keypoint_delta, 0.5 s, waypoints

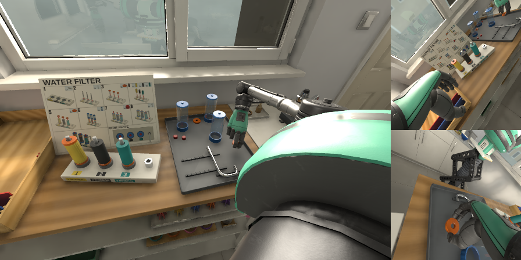R 210 489 521, 0 100 1, -28 1 -96, 37, tips 15 22 124, 24 73 125, 6 73 125, -10 42 60, -22 40 55. L -439 280 130, 1 100 0, -16 0 -99, 50, tips 15 -14 124, 21 -79 125, 4 -79 125, -12 -80 122, -27 -82 109. Base. Head -45 37. Camera 542, 3 64 77, 100 -5 0

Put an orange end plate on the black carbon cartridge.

R388449458495500485504500513t500504500i500497499m500499499r500499500l500500500 L500500500499500495500500504t500500500i500500500m500499500l500499500 B500500500
